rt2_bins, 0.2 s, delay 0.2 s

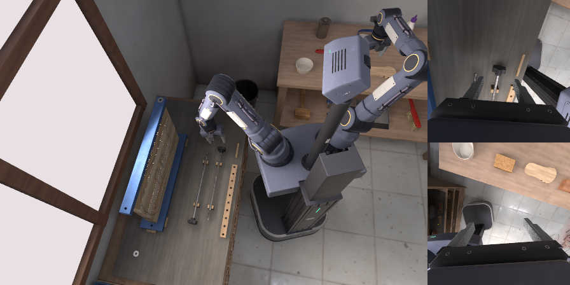R 355 -371 400, 0 0 -100, 0 -100 0, 110. L 225 411 134, -11 -16 -98, -26 -95 18, 66. Base. Camera -492 437 1517, 46 0 -89, -19 -98 -9

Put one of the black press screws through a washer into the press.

0 128 128 128 128 128 128 0 127 126 124 128 128 124 100 128 128 128
